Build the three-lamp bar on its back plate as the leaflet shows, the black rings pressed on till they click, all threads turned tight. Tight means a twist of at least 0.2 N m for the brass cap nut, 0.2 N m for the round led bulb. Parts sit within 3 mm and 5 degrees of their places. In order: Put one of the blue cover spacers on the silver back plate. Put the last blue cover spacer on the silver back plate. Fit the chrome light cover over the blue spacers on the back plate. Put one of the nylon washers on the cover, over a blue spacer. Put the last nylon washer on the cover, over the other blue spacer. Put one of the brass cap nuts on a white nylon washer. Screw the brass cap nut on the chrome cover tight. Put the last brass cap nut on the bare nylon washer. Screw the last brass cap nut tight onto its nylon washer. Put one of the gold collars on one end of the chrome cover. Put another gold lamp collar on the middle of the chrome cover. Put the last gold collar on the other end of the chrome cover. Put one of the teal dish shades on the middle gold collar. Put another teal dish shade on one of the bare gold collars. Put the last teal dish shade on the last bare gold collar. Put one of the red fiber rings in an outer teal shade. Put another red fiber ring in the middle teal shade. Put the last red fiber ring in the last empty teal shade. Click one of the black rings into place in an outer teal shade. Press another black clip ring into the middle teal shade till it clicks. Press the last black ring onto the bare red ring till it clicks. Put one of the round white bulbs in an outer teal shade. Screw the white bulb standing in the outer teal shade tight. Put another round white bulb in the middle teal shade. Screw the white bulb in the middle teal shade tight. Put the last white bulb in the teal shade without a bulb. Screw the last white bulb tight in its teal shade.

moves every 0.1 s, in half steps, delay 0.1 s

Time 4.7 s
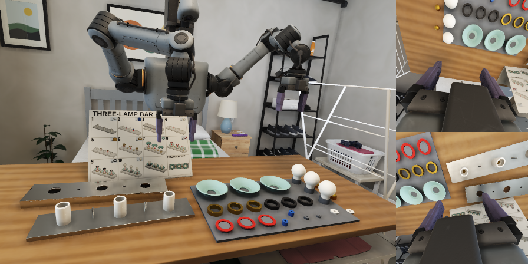C515 R486555421500600500404500473094e420472454 L596532475500600500404500473094e591454550

hold
L498508499497500497500
L495522496491500493500
L488546492481502486500
L479572488471504479500
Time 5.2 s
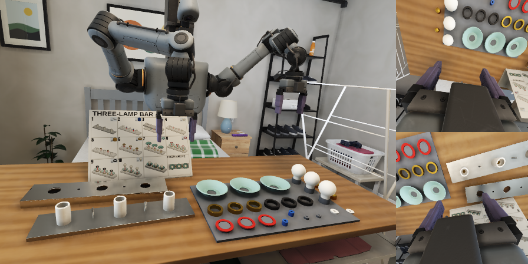C515 R486555421500600500404500473094e420472454 L595535474504600495404503473094e593455552

L471594484463504477500
L466606482461504477500
L461612485464504480500
L458614486471504486500
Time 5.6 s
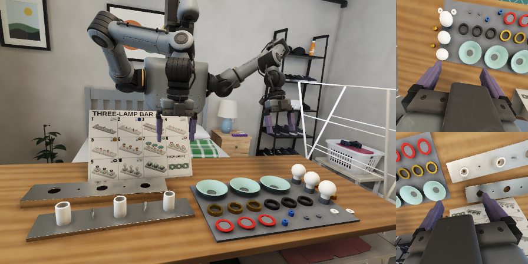C515 R486555421500600500404500473094e420472454 L590553471519594472404512474094e602464556

L458614488480504490500
L457616490488504492500
L457616490495506496500e497550393
L458618492502506499500e501572399
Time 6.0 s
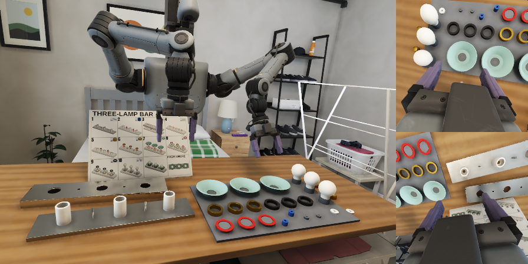C515 R486555421500600500404500473094e420472454 L579582468526586457405516475094e603471539

L472618496e500578411
L486618498502502501500
L496612501
L499608502e483560441
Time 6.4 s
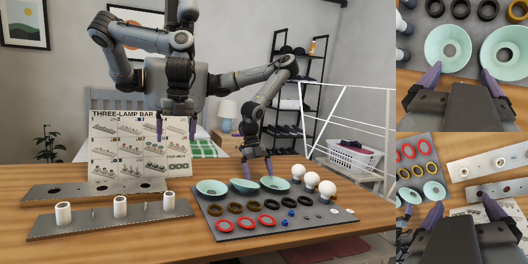C515 R486555421500600500404500473094e420472454 L574607467525587457404517477093e603487519

L499504498
L497502497500500500497
L497502497
hold
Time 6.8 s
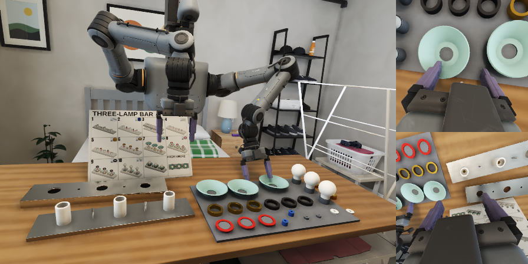C515 R486555421500600500404500473094e420472454 L574607467524587457404515477094e603489519

hold
L500500500501500498500
R500496500 L500496500
R500488500e500486500 L500490500e499488498
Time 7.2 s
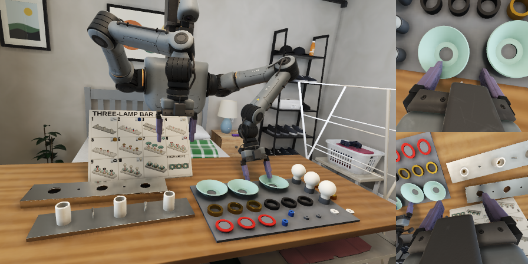C515 R486555421500600500404500473094e420472454 L574607467525587457404516477091e603489518

R500478500e500476500 L500478500e501478498
R500468500e501468498 L501470498e501468498
R500462500e501462498 L500462500e500462500
R500454500e502456501 L500454500e499454502
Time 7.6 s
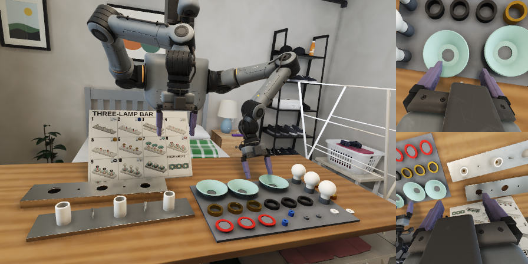C515 R486549421500600500404500473094e420468454 L574601467525587457404516477091e603485518

R500448500e501454502 L500448500e500450506
R500450500e501456502 L500450500e501452504
R500458500e502458501 L500458500e500458500
R500462500e502460501 L500460500e500460500
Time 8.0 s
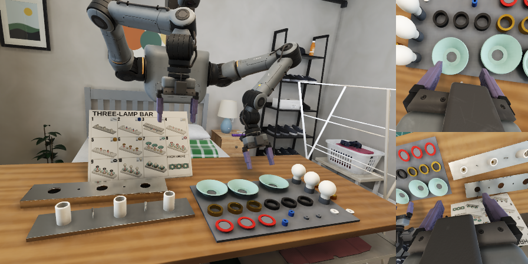C515 R486538421500600500404500473094e420458455 L574590467525587457404516478091e603474519

R500462500e500462500 L500462500e500462500
R500460500e500462500 L502462501e500462500
R500462500e501462498 L500462500e500462500
R500464500e501462498 L500462500e501462498
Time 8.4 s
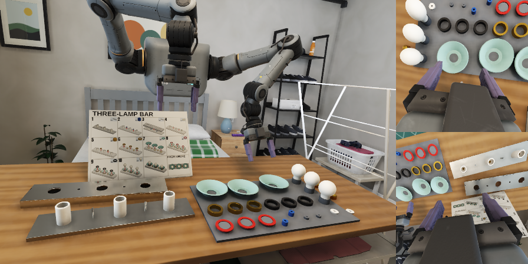C515 R486529421500600500404500473094e420449455 L574582467525587457404516477091e603466519

R500462500e500460500 L500460500e500460500
R500460500e502460501 L500462500e500460500
R500462500e500462500 L500462500e500462500
R500460500e500462500 L500460500e500460500
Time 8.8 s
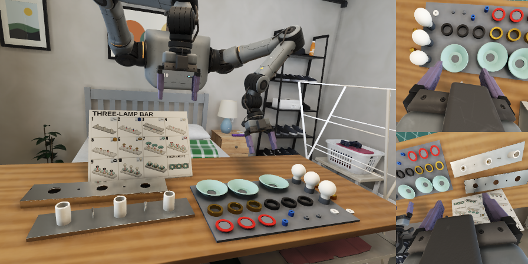C515 R486521421500600500404500473094e420440455 L574573467525587457404516477091e603457519

R500460500e500462500 L500460500e500460500
R500462500e500462500 L500464500e501462498
R500462500e500460500 L500462500e500462500
R500462500e502460501 L500460500e500460500
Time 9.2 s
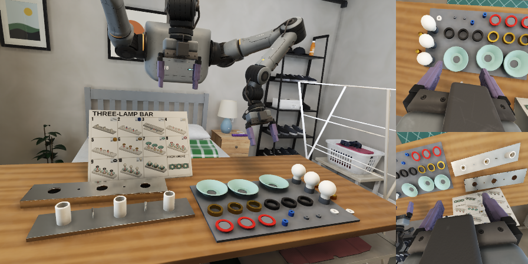C515 R486512421500600500404500473094e420432455 L574565467525587457404516477091e603448519

R502460501e502460501 L501460498e500460500
R500462500e501462498 L500464500e500462500
R500462500e501462498 L500462500e500462500
R500460500e500460500 L500460500e500460500
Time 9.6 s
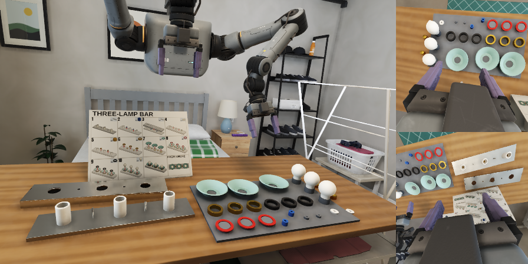C515 R486505421500600500404500473094e420423455 L574557467525587457404516478091e603440519

R500460500e500460500 L500460500e500460500
R500460500e500460500 L500460500e500460500
R500464500e501462498 L500464500e501462498
R500472500e501464496 L500472500e500466494
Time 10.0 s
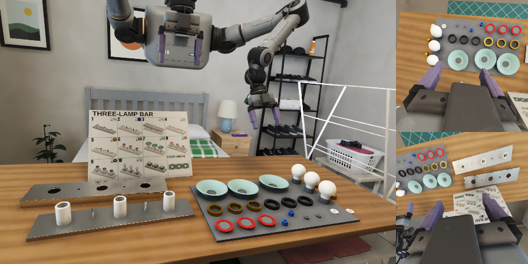C515 R486495421500600500404500473094e420414455 L574547467525587457404516478091e603431519

R500482500e499474498 L500482500e499478496
R500490500 L500490500e502492501
Le501498502
hold
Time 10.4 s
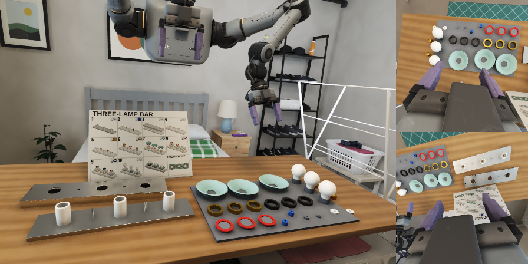C515 R486492421500600500404500473094e420409454 L574544467525587457404516477091e603426518

hold
B500500501
B501502510
B502506524
R502500501 B503509539
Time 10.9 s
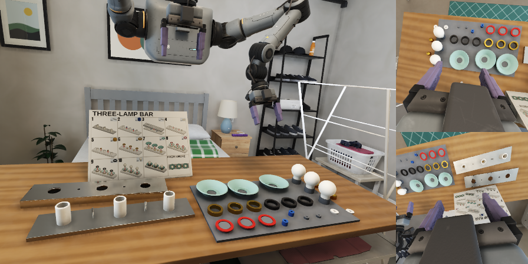C515 R489491421500600500404500471094e422409454 L576544469526587458404516475091e603426519

B505512552
B506514562
B506516568
B505516570
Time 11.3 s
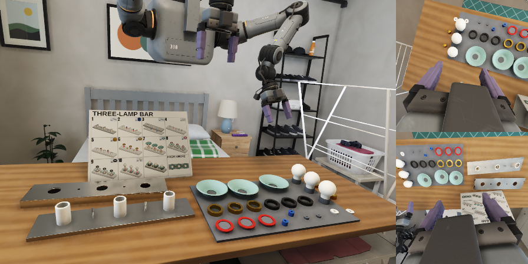C515 R517491425500600500410500456094e443409447 L595544487532587463410516460091e612426539

B505515567
B505514561
B504512552
B503509539
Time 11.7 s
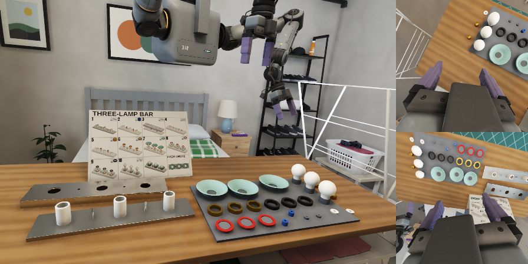C515 R549491437500600500421500439094e472409443 L613543512539587470420516443091e620426568

B502505524
B501502510
B502502510
B505504523
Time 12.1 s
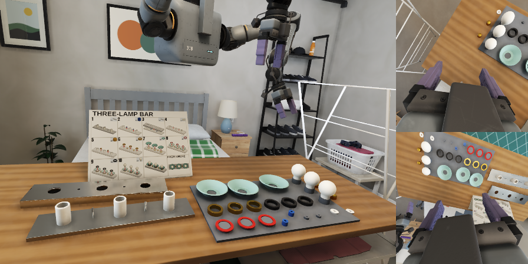C515 R558491442500600500425500434094e485409443 L617544521541587472423516438091e621426580

B508507540
B510509553
B511511562
B512512568
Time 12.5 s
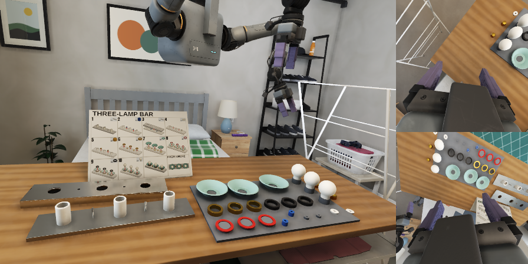C515 R577491451500600500434500425094e500409443 L625544538544587478432516428091e621426594

B512513569
B512512566
B510511559
B508509548
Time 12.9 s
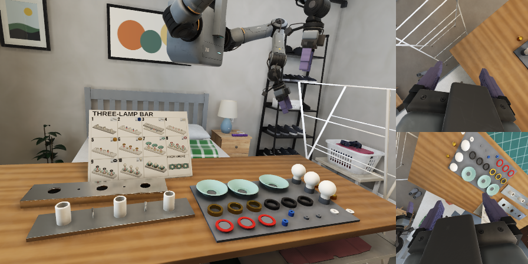C515 R604491472500600500451500413094e531409448 L633543567548587488448516416091e618426621

B506506535
B504503520
hold
hold
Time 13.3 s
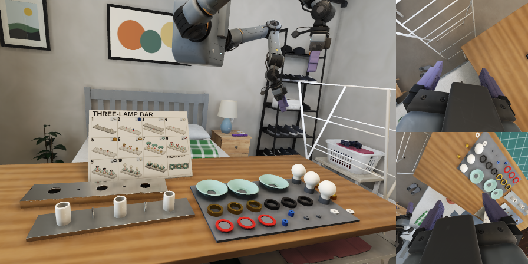C515 R614491483500600500459500409094e547409454 L635543580549587492456516412091e613426635

hold
hold
hold
E494500
E474499
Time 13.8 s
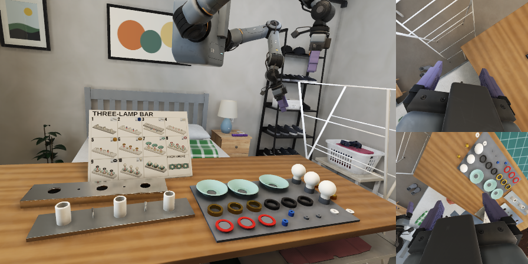C515 R614491483500600500459500409094e547409454 L635544580549587492456516412091e614426635

E443498
E410497
E382496
E365495
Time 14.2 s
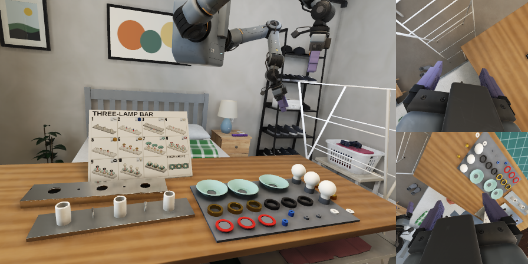C515 R614491483500600500459500409094e547409454 L635544580549587492456516412091e614426635

E361495
E370496
E392497
E425498
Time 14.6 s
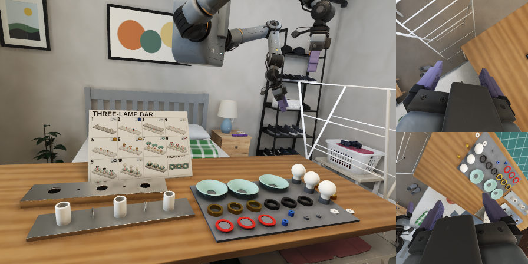C515 R614491483500600500459500409094e547409454 L635544580549587492456516412091e614426635

hold
hold
hold
hold
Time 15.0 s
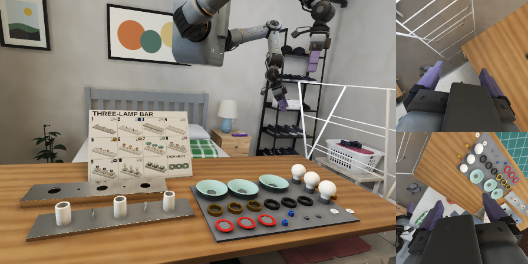C515 R614491483500600500459500409094e547409454 L635544580549587492456516412091e614426635

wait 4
R504502502500498498500
R511504507502494496500
R521506512507490495500e509520493
R528508519509486491500e511532487
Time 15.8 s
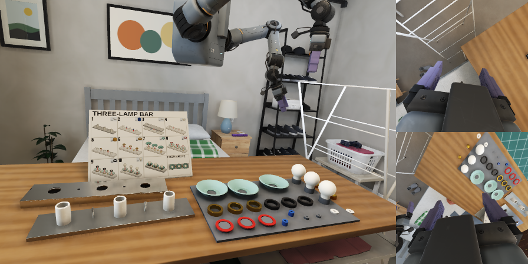C515 R615492483501600501461501408094e547409454 L635544580549587492456516412091e614426635

R536512520509484489500e512538485
R542512522512482485500e514542483
R550512521512480481500e514550479
R554512518512480479500e514558479
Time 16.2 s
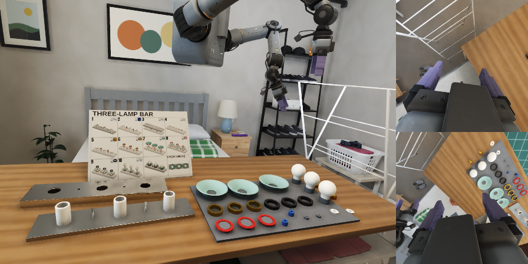C515 R623494488509599509473511404094e550417451 L635543580549587492456516412091e613426635

R559514514514480477500e512566479
R562516504513484475500e508572477
R563518491511486473500e505578474
R563524474511490473500e503586476
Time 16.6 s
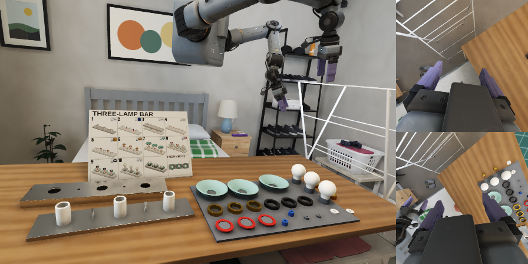C515 R636497491523595521490523403094e553431446 L635544580549587492456516412091e613426635

R559532456507494475500e496588477
R551544437504500476500e488592477
R543556418500504480500e484594480
R529570398498508484500e478592480
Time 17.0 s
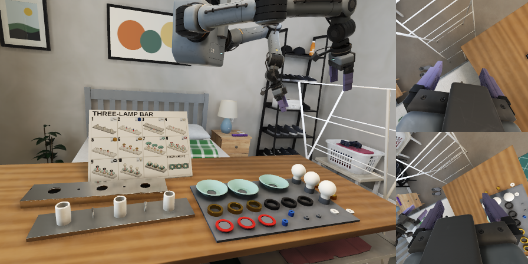C515 R647502484537589527500529404094e552450441 L635544580549587492456516412091e614426635

R512588387495510489500e470596483
R489604374490512495500e463596484
R470618368488514503500e459590490
R446630366487516509500e455584491
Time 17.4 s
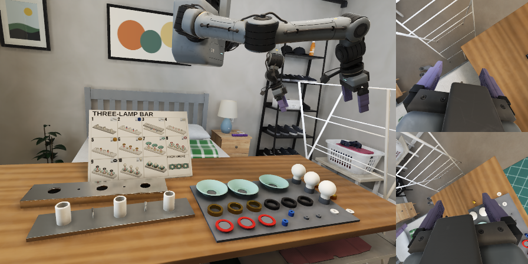C515 R651523457548585521496526403094e546471438 L635543580549587492456516412091e614426635

R423636371487514513500e451580491
R402638377486512519500e447574492
R385638387488510523500e446566496
R373632402491510525500e446558498
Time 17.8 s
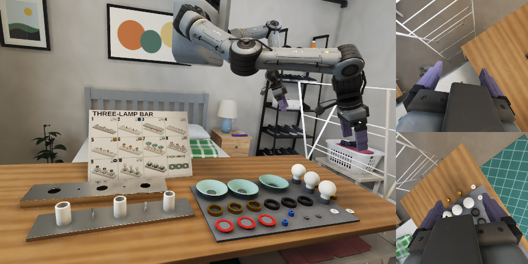C515 R635552428540591508484515402094e535488436 L635544580549587492456516412091e613426635

R368622416493508527500e448550501
R367610430493504527500e450546501
R369594442495504526500e452540501
R378580457498502524500e458532502
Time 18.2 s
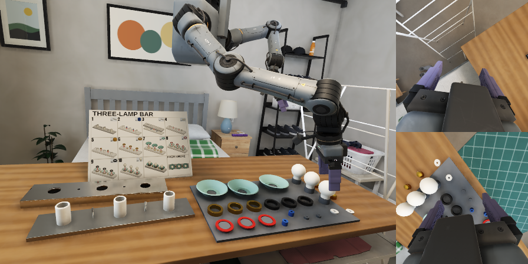C515 R606579409521598501477506403094e524499436 L635544580549587492456516412091e613426635

R393566467498502522500e464524502
R410552475498502518500e472520503
R429538485501500514500e478514502
R453524491501500510500e486510503
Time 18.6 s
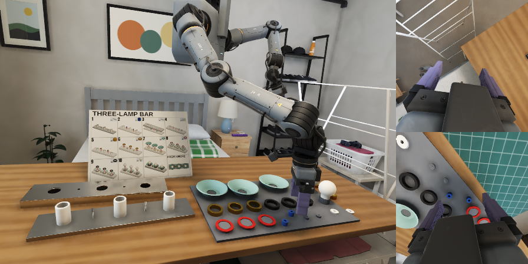C515 R582595401505600499475501403094e516505437 L635543580549587492456516412091e614426635

R476512496
R492504499
hold
hold
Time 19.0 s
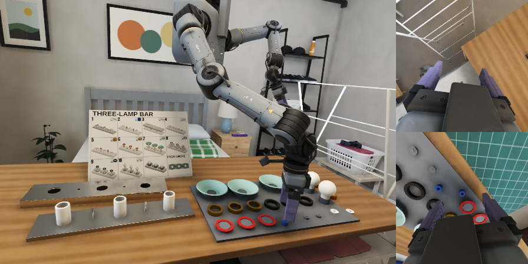C515 R575598400500600500475500403094e513507437 L635544580549587492456516412091e614426635

hold
R502510500500500500460
R500520500500500500460
R500524502500500500460
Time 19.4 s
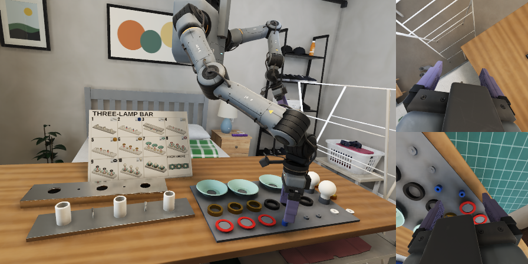C515 R575599400500600500475500403094e514507437 L635544580549587492456516412091e614426635

R500522500
R500512500
R500504500500500500460
R500500500500500500464
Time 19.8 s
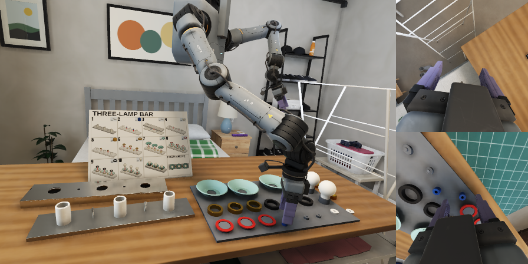C515 R575603400500600500475500403057e515507438 L635543580549587492456516412091e614426635

R500500500
hold
hold
hold
R500506498
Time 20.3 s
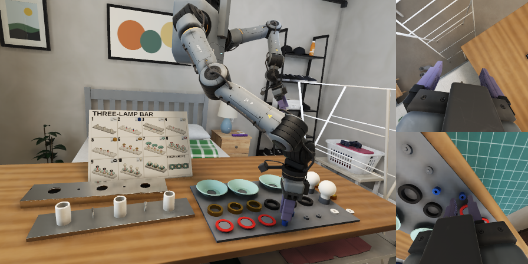C515 R575603400500600500475500403028e515507438 L635544580549587492456516412091e614426635

R502514498
R502522498
R502526500
R502522500
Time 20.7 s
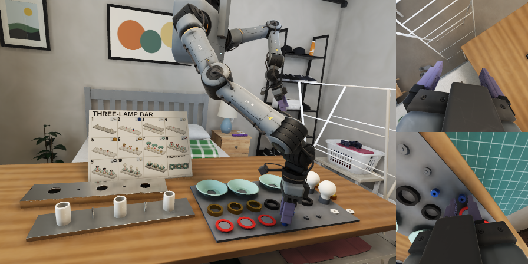C515 R576606400500600500475500403028e517507439 L635543580549587492456516412091e614426635

R500516500
hold
hold
hold
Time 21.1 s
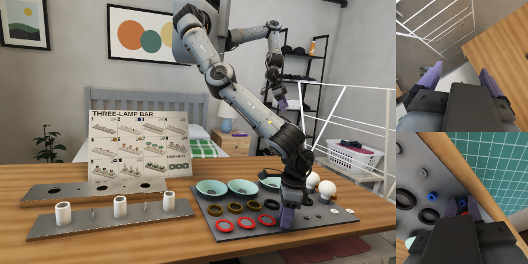C515 R576610400500600500475500403028e520506440 L635543580549587492456516412091e614426635

hold
R500500500500500500485
hold
hold
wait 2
